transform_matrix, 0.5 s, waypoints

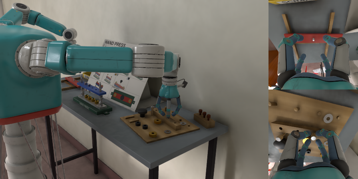R 487 -378 52, 0 0 -100, -72 -69 0, 24, tips 0 -19 123, 19 0 123, 0 19 123, -19 0 123. L 438 363 87, 0 0 -100, 63 -77 0, 70, tips 0 42 124, 42 0 123, 0 -42 123, -42 0 124. Base. Camera -266 -1102 506, 59 74 -32, 78 -62 -1
right matrix: 0.694 -0.720 0.002 0.487 -0.720 -0.694 0.004 -0.378 -0.002 -0.004 -1.000 0.052; gripper: 0.024; thumb: 0.000 -0.019 0.123; index: 0.019 0.000 0.123; middle: 0.000 0.019 0.123; ring: -0.019 0.000 0.123
left matrix: 0.774 0.633 -0.002 0.438 0.633 -0.774 -0.004 0.363 -0.005 0.002 -1.000 0.087; gripper: 0.070; thumb: 0.000 0.042 0.124; index: 0.042 0.000 0.123; middle: 0.000 -0.042 0.123; ring: -0.042 0.000 0.124
base: 0.000 0.000 0.000

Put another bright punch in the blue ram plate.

right matrix: 0.694 -0.720 0.002 0.487 -0.720 -0.694 0.004 -0.378 -0.001 -0.004 -1.000 0.052; gripper: 0.009; thumb: 0.000 -0.010 0.123; index: 0.011 0.000 0.123; middle: 0.000 0.011 0.123; ring: -0.009 0.000 0.123
left index: 0.043 0.000 0.123
